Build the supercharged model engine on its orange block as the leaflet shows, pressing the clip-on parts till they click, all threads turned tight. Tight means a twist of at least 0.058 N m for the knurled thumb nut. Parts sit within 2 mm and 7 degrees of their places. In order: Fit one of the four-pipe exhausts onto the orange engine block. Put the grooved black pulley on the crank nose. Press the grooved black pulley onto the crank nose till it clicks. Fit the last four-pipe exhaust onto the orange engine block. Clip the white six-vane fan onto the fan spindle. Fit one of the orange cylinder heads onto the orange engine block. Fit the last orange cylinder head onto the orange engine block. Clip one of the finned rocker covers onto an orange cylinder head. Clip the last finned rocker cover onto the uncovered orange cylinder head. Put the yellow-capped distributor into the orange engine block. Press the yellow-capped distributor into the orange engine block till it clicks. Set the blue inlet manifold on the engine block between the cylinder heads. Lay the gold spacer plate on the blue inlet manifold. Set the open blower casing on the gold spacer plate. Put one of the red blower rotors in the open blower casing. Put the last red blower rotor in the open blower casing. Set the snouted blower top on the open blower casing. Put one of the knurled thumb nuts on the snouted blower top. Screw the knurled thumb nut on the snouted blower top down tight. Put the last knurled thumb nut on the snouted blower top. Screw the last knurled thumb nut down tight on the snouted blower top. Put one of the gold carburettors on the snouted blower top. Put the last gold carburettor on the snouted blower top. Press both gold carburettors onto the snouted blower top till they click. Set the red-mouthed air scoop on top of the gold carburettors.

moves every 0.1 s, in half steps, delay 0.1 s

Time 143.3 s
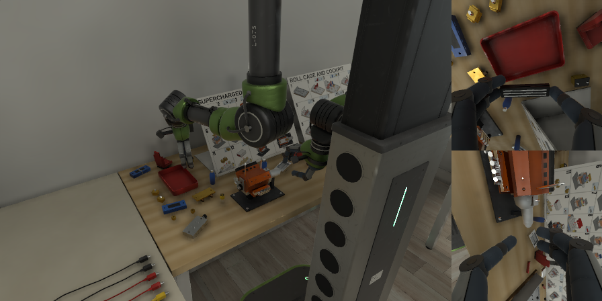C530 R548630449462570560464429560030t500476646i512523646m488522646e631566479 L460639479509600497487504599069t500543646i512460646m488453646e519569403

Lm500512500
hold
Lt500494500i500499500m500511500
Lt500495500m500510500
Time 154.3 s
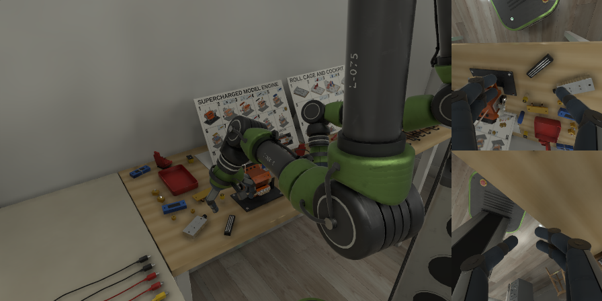C530 R571646440517599496522500597026t500478645i512520646m488521646e630563409 L500635415512595528408521468090t500554645i512447646m488447647e542567325

L490550512466582530500
L488554513469576528500
L490542512477554520500
L494524505486532511500
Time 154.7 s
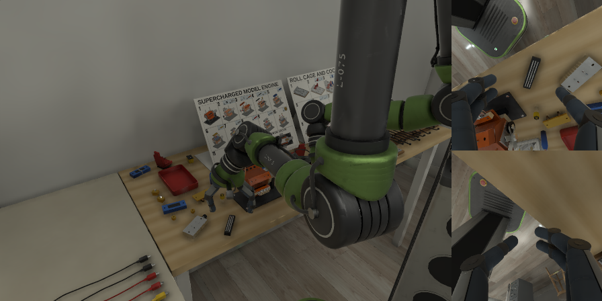C530 R571646440517599496522500597026t500478645i512520646m488521646e630563409 L499643416505600506400504509090t500554645i512447646m488447647e539568330

L498510501
hold
hold
hold
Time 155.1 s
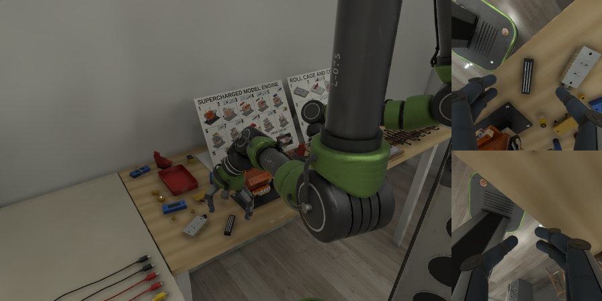C530 R571646440517599496522500597026t500478645i512520646m488521646e630563409 L498646416501600500403501523090t500554645i512447646m488447647e538569332

L501502498t500496500i500505500m500504500
L501504498t500488500i500513500m500512500
L501506498t500488500i500513500m500512500
L502506501t500488500i500513500m500512500
L502506501t500488500i500512500m500512500
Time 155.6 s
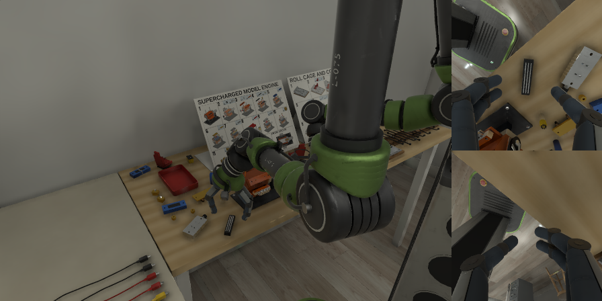C530 R571646440517599496522500597026t500478645i512520646m488521646e630563409 L498647416501600500403501522071t500544646i512457646m488456647e538569332

L502506501t500488500i500512500m500512500
L500508500t500488500i500512500m500512500
L500508500t500497499i500502500m500503499
L501508498t500487496i500510498m500510497
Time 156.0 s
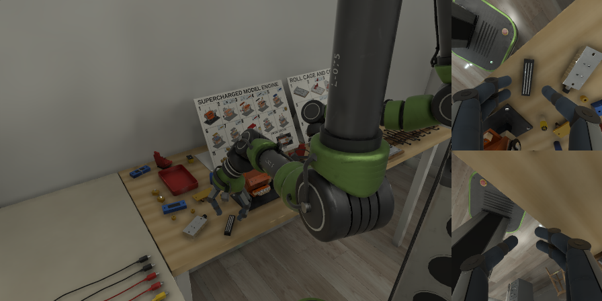C530 R571646440517599496522500597026t500478645i512520646m488521646e630563409 L498648416501600500403501522043t500530646i512471646m488470647e538569333

L501506498t500498500i500501500m500502500
L501506498t500489497i500509498m500509498
L501506498t500502502i500501501m500500501
L500508500501498502500t500495499i500505499m500504499
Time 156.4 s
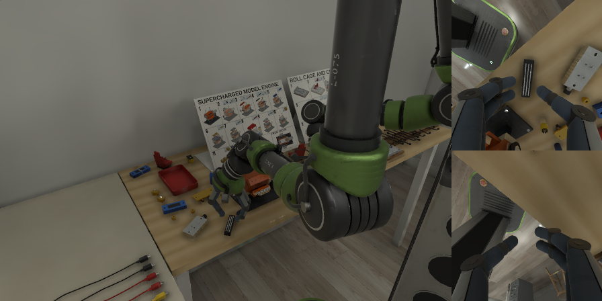C530 R571646440517599496522500597026t500478645i512520646m488521646e630563409 L498649416501600500403501523029t500523644i512476645m488476645e538569333

L500508500t500487496i500510498m500510498
L500508500t500503501i500498501m500499501
L501506498500500500500
L502506499
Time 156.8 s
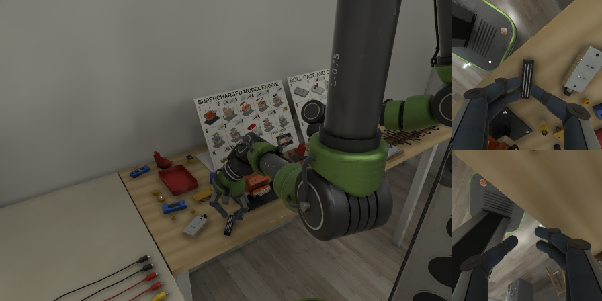C530 R571646440517599496522500597026t500478645i512520646m488521646e630563409 L498650416500600500402500522014t500514642i512483645m488483645e537569333

L502506499
L502508501
L500510500
L500520500
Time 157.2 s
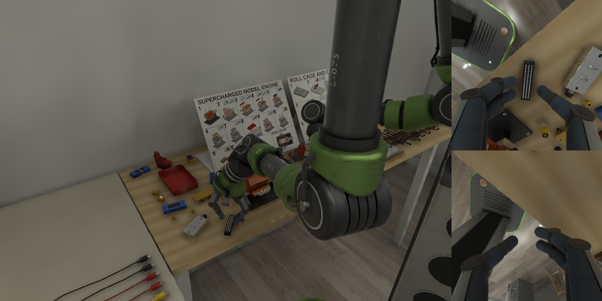C530 R571646440517599496522500597026t500478645i512520646m488521646e630563409 L498651416500600500402500522030t500524645i512477646m488477646e537569333

L501530498
L501534498
L501530498
hold
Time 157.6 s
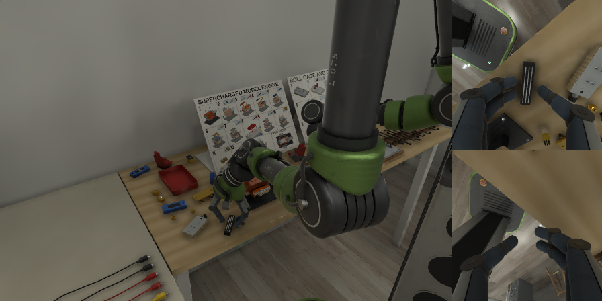C530 R571646440517599496522500597026t500478645i512520646m488521646e630563409 L498655416500600500402500522030t500524645i512477646m488477646e537569335

L501510498
hold
hold
hold
Lt500493500i500508500m500508500
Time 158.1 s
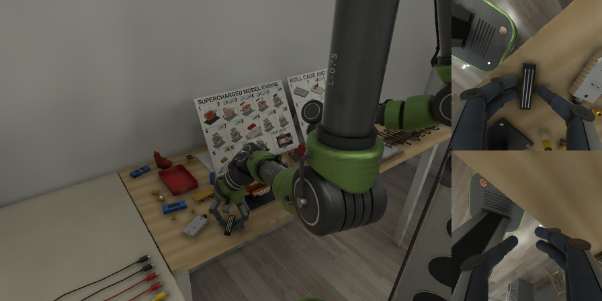C530 R571646440517599496522500597026t500478645i512520646m488521646e630563409 L498657416500600500402500522030t500524645i512477646m488477646e537569335

Lt500489500i500511500m500511500
Lt500489500i500512500m500511500
Lt500494498i500505499m500504499
Lt500484492i500512494m500512494
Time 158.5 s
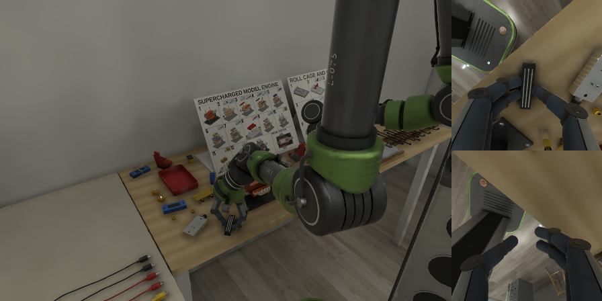C530 R571646440517599496522500597026t500478645i512520646m488521646e630563409 L498657416500600500402500522016t500517646i512484647m488484647e537569335

Lt500474485i500520490m500520490
L501492498t500473485i500521490m500522490
L501472498i500523490m500523490
L504440501501504504500m500524489
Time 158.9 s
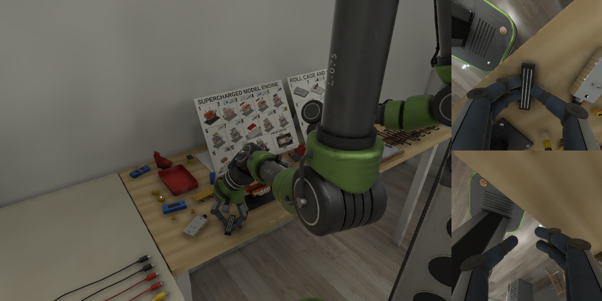C530 R571646440517599496522500597026t500478645i512520646m488521646e630563409 L498657416500600500402500522013t500514644i512484646m488485646e537569335

L508406507503512511500
L520378516509524526500
L531366524516538544500
L544374534522548559500
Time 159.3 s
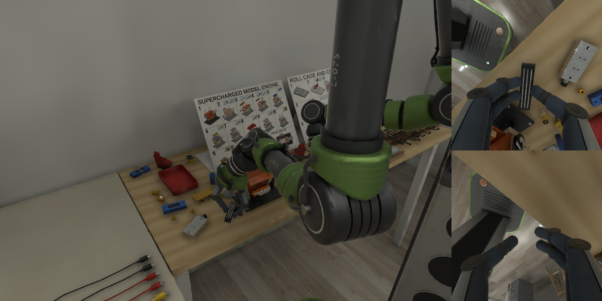C530 R571646440517599496522500597026t500478645i512520646m488521646e630563409 L499643418493600503405492529013t500514644i512484646m488485646e538569331

L554396543531554565500
L570426552537558565500
L586454556543564560500
L604480558544570550500
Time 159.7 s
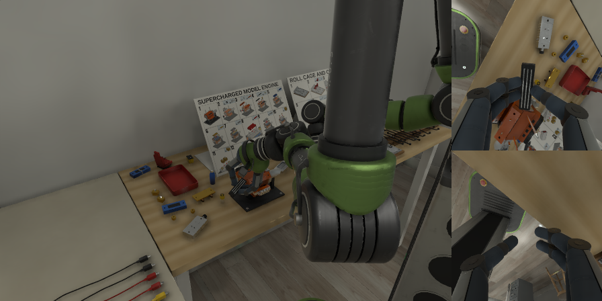C530 R571646440517599496522500597026t500478645i512520646m488521646e630563409 L507627425464590523424457549012t500514643i512484646m488485646e533567320

L613504554540572541500
L600524548531564528500
L569538543522546517500
L536538533512528508500
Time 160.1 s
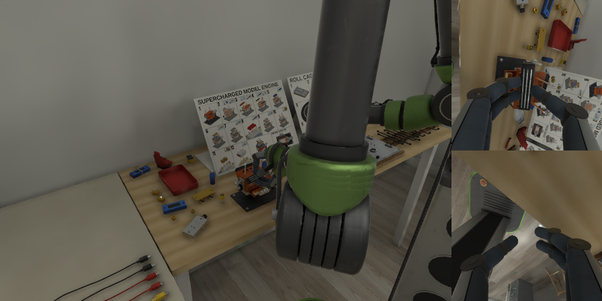C530 R571646440517599496522500597026t500478645i512520646m488521646e630563409 L522627434459574554455432558012t500514643i512484646m488485646e526566318

L517528522
L505514510
L503506503500504500500
hold
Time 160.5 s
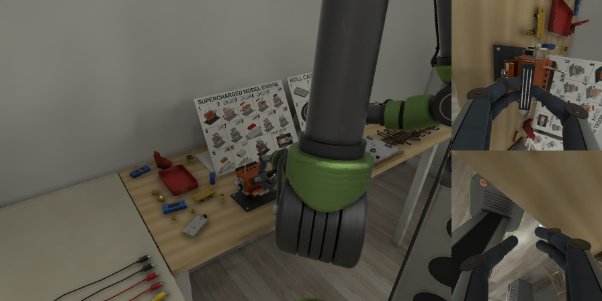C530 R571646440517599496522500597026t500478645i512520646m488521646e630563409 L525631437462571560462429559012t500514643i512484646m488485646e526566321

L500500500
hold
hold
L499498502494500498500t500476488i500524489
L499498504488502497500
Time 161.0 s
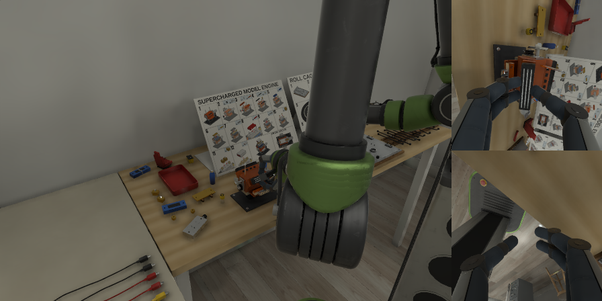C530 R571646440517599496522500597026t500478645i512520646m488521646e630563409 L525631437463571560462429560012t500514643i512484646m488485646e527566320

L498498506488502497500
L498500506
L497502503
L497506503
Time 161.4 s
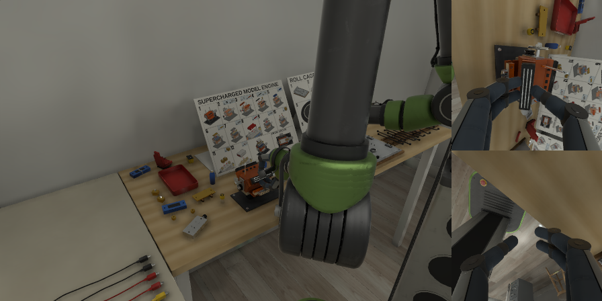C530 R571646440517599496522500597026t500478645i512520646m488521646e630563409 L524631438464574557462433564012t500514644i512485646m488485646e527566320

hold
L499504502
L502502501
L501502502
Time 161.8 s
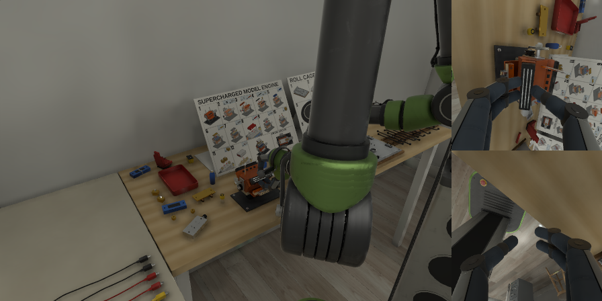C530 R571646440517599496522500597026t500478645i512520646m488521646e630563409 L524632439464575556462433564012t500514644i512485646m488485646e528567321

L501500502
hold
L498498501
hold
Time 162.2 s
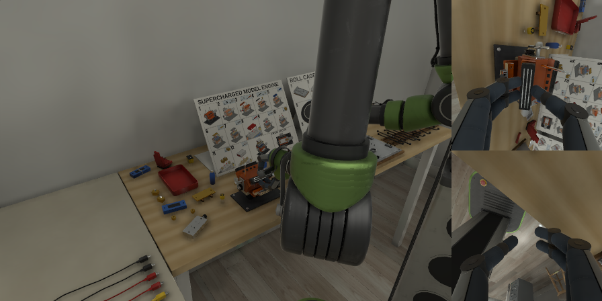C530 R571646440517599496522500597026t500478645i512520646m488521646e630563409 L524632439464574556462433564012t500514644i512485646m488485646e528567321

L498502501
L498504501
hold
L499504502
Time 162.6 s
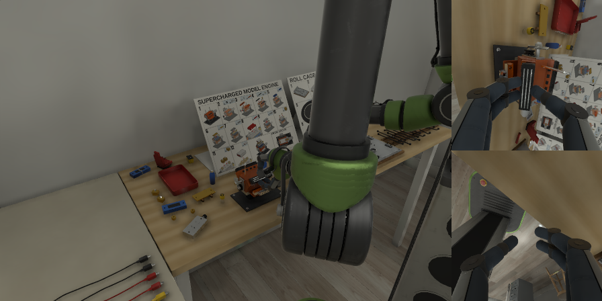C530 R571646440517599496522500597026t500478645i512520646m488521646e630563409 L524632439464575556462433564012t500514644i512484646m488485646e528567321

hold
hold
hold
L497504503i500524488m500525488
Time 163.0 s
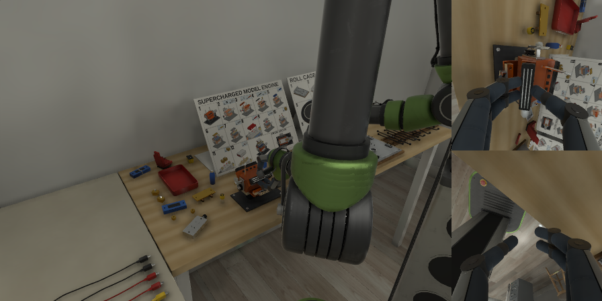C530 R571646440517599496522500597026t500478645i512520646m488521646e630563409 L524633439464575556462433564012t500514644i512485646m488485646e528567322

L496508507
L493512510
L492514512
L492514512
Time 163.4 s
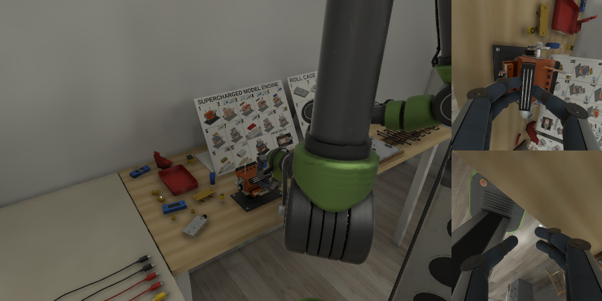C530 R571646440516599496522500597026t500478645i512520646m488521646e630563409 L523633440464574556462433564012t500514644i512485645m488485646e529567322

L492514512
Lt500474485i500522490m500522490
hold
L494508507
L498502501
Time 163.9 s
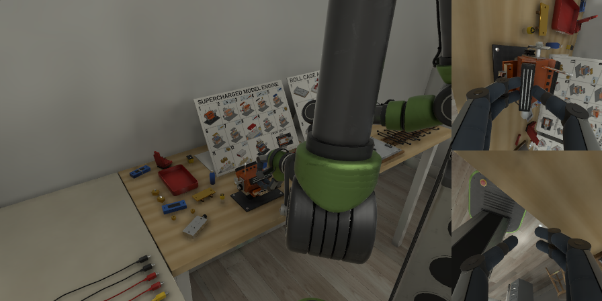C530 R572646440516599497522500597026t500478645i512520646m488521646e630563409 L523634440464574557462433564012t500514643i512485645m488485645e529567323

L501498498
R499500502 L501496496
hold
hold
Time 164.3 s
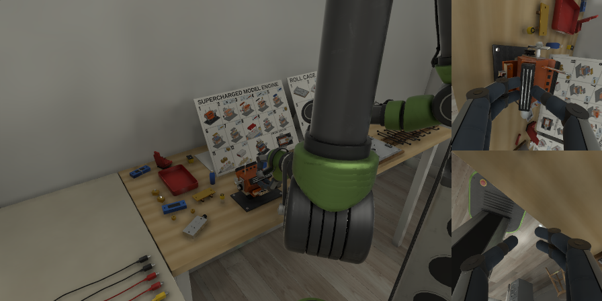C530 R571646440517599496522500597026t500478645i512520646m488521646e630563409 L523633440464575556462433564012t500514643i512484646m488484646e528567322

hold
L501498498
hold
hold
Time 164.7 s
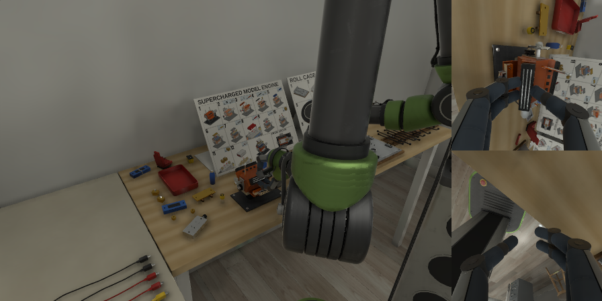C530 R571646440517599496522500597026t500478645i512520646m488521646e630563409 L523633440464575556462433564012t500514643i512484646m488484646e528567322

Lt500487495i500512496m500512496
Lt500501500i500501500m500501500
Lt500501500i500499500m500499500
Lt500502500i500498500m500498500
Lt500502500i500497500m500497500
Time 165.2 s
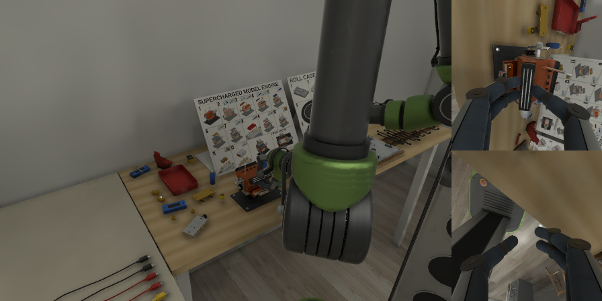C530 R571646440517599496522500597026t500478645i512520646m488521646e630563408 L524633440464575556462433564016t500516643i512483646m488483646e528567322

Lt500509501i500491500m500491500
Lt500512502i500490500m500490500
hold
hold
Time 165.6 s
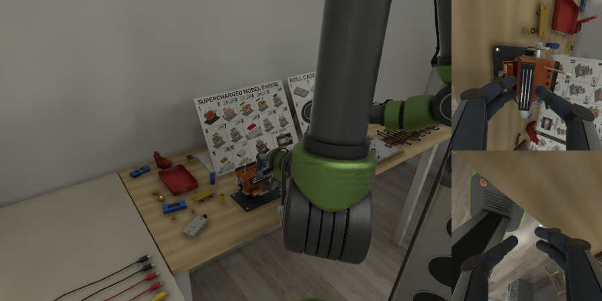C530 R571646440517599496522500597026t500478645i512520646m488521646e630563408 L523633440464574556462433564031t500524644i512475646m488475647e528567322

Lt500503500
Lt500502500
hold
L504492493
L511480482
L515460471502494492500
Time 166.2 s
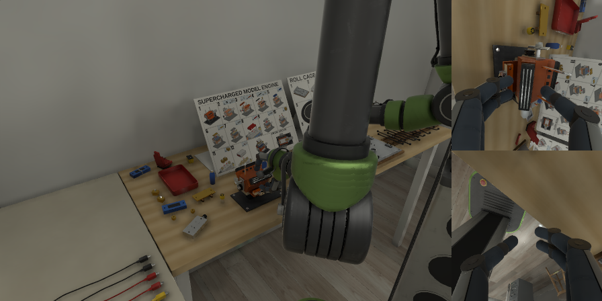C530 R571646440517599496522500597026t500478645i512520646m488521646e630563408 L524633439464574556462433564042t500530645i512471646m488471647e528567322

L514442467508484481500
L506434473515472465500
L494438486521460450500
L487448502529452438500
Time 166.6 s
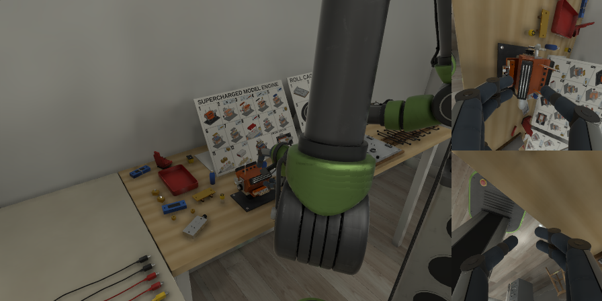C530 R571646440517599496522500597026t500478645i512520646m488521646e630563408 L525624435468576557449435557042t500530645i512471646m488471647e525565316

L482456513533448430500
L479464521535448429500
L478468525536448427500
L475472528537448430500
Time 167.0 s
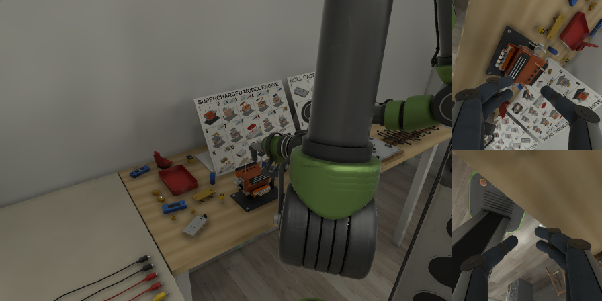C530 R571646440517599496522500597026t500478645i512520646m488521646e630563408 L523618436478576561420450533042t500530645i512471646m488471647e527565315

L472474531539446430500
L469476535541446431500
L465476535543446431500
L460478536542446433500
